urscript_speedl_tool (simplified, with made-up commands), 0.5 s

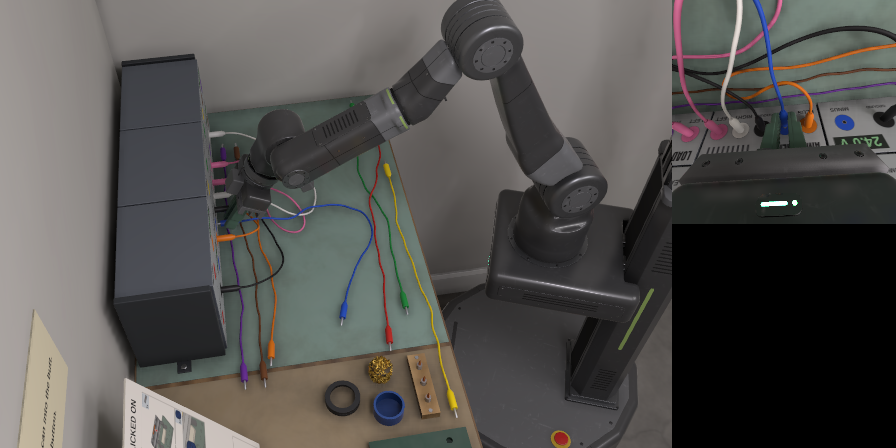R -208 1075 918, -49 87 -8, 16 0 -99, 10. Base. Camera 1130, -1 77 64, 100 1 0

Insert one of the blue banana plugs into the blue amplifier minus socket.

speedl(in_tool([-0.033, 0.000, 0.020, 0.00, 0.00, 0.00]), a=5)
rq_move(255)
set_base([-0.001, 0.000, 0.000])
